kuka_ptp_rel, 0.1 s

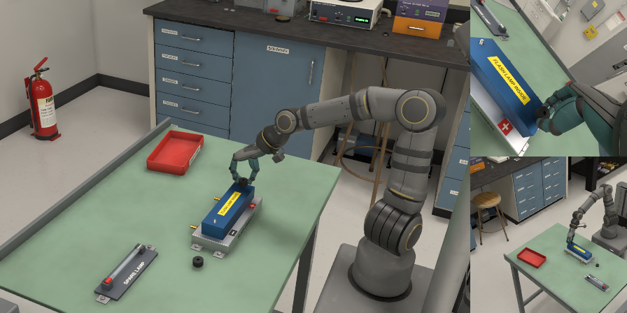R joints -67 -17 -83 121 -2 27 -26, 456 -95 87, 1 -1 -100, 99 13 0, 17, tips 12 23 104, 17 54 106, 3 52 105. Torso joints 467. Base. Camera 43 1015 842, 32 -80 -50, -92 -40 5

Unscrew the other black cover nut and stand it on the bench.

PTP_REL {A1 -5.22, A2 -7.06, A3 -2.17, A4 -5.69, A5 -2.71, A6 8.59, A7 -9.62}
GRIP(2.4)
